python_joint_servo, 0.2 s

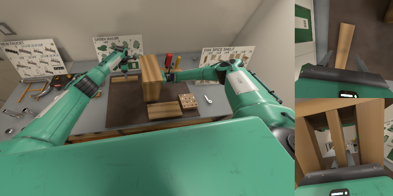R joints 73 32 -123 63 -144 -72 39, 641 -105 152, 0 99 15, 100 0 0, 18. L joints 67 1 -62 34 54 -85 117, 774 77 82, -1 1 -100, -100 3 1, 72. Torso joints 790. Base. Head -9 58. Camera 125 -12 705, 52 -8 -85, -15 -99 0
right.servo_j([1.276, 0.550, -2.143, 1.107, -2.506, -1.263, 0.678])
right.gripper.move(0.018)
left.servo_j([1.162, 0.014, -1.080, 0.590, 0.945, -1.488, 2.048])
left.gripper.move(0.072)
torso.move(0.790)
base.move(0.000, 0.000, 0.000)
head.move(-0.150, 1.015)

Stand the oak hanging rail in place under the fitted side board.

right.servo_j([1.279, 0.549, -2.147, 1.109, -2.507, -1.257, 0.688])
right.gripper.move(0.000)
left.servo_j([1.160, 0.022, -1.078, 0.603, 0.946, -1.492, 2.050])
